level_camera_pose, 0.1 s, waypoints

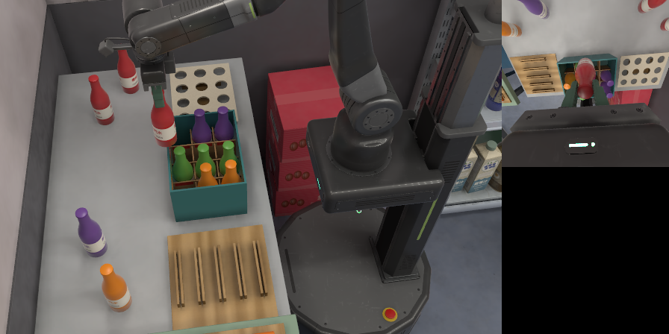R -207 908 889, 0 100 0, -15 0 99, 27. Base. Camera 1238, 0 79 61, 100 0 0
R448727472500600500485500599027 B500500500

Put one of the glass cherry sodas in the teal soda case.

R467724480500600500486500599000
